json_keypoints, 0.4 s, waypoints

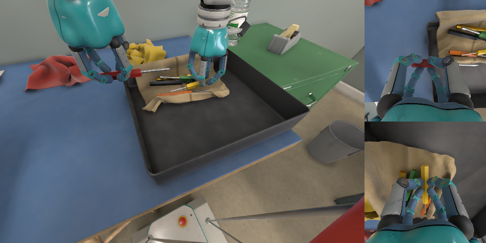R 406 -225 32, -1 0 -100, -70 71 1, 14, tips 0 -14 122, 13 0 123, 0 14 122, -15 0 122. L 420 -18 102, 23 -1 -97, 57 -81 14, 16, tips 0 15 122, 17 0 123, 0 -14 123, -15 0 122. Base. Head -26 52. Camera 145 -33 253, 56 -27 -78, -44 -90 0
{"right": {"points": [407.1, -225.2, 151.9, 417.8, -237.2, 31.8, 393.8, -212.7, 32.1], "thumb": [0.0, -13.9, 121.8], "index": [13.5, 0.0, 122.8], "middle": [0.0, 13.8, 122.4], "ring": [-14.6, 0.0, 122.3]}, "left": {"points": [392.7, -16.8, 218.7, 430.0, -32.3, 104.2, 409.6, -3.1, 99.3], "thumb": [0.0, 15.1, 122.3], "index": [16.9, 0.0, 122.8], "middle": [0.0, -14.3, 122.5], "ring": [-15.2, 0.0, 122.2]}, "base": [0.0, 0.0, 0.000], "head": [-0.450, 0.901]}

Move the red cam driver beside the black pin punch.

{"right": {"points": [407.0, -225.2, 143.9, 413.1, -232.5, 23.9, 398.4, -217.5, 24.0], "thumb": [0.0, -4.5, 117.2], "index": [-3.7, 0.0, 113.2], "middle": [0.0, -3.4, 112.9], "ring": [2.8, 0.0, 112.8]}, "left": {"points": [392.5, -16.9, 219.6, 425.5, -26.6, 104.2, 413.5, -9.5, 101.2], "thumb": [0.0, 0.3, 114.4], "index": [-5.4, 0.0, 110.1], "middle": [0.0, 7.5, 109.0], "ring": [5.3, 0.0, 109.5]}, "base": [0.0, 0.0, 0.001]}
